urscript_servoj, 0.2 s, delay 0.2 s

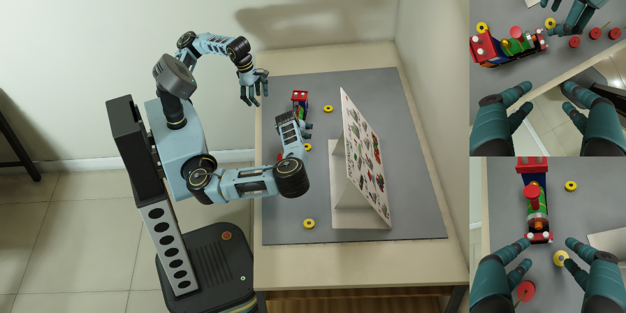R joints 107 34 -108 113 -98 43 -60, 483 28 875, 35 50 -79, 82 -57 0, 52, tips 19 -34 131, 19 34 131, -19 34 131, -19 -34 131. L joints 98 64 -71 128 -75 94 -73, 382 171 968, 16 -20 -97, -77 -64 0, 46, tips 19 31 131, 19 -31 131, -19 -32 131, -19 32 131. Torso joints 559. Base. Camera -7 -1252 2213, 12 68 -72, 94 -31 -13
servoj([1.8749, 0.5904, -1.8771, 1.9741, -1.7090, 0.7516, -1.0421]) # right
rq_move(137) # right
set_thumb([0.019, -0.034, 0.131]) # right
set_index([0.019, 0.034, 0.131]) # right
set_middle([-0.019, 0.034, 0.131]) # right
set_ring([-0.019, -0.034, 0.131]) # right
servoj([1.7128, 1.1122, -1.2308, 2.2359, -1.3009, 1.6400, -1.2686]) # left
rq_move(149) # left
set_thumb([0.019, 0.031, 0.131]) # left
set_index([0.019, -0.031, 0.131]) # left
set_middle([-0.019, -0.032, 0.131]) # left
set_ring([-0.019, 0.032, 0.131]) # left
set_torso([0.559])
set_base([0.000, 0.000, 0.0000])

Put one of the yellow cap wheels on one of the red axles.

servoj([1.6082, 0.6556, -1.7053, 1.7029, -1.2056, 0.7494, -2.0832]) # right
rq_move(148) # left
set_thumb([0.019, 0.032, 0.131]) # left
set_middle([-0.019, -0.031, 0.131]) # left
set_ring([-0.019, 0.031, 0.131]) # left
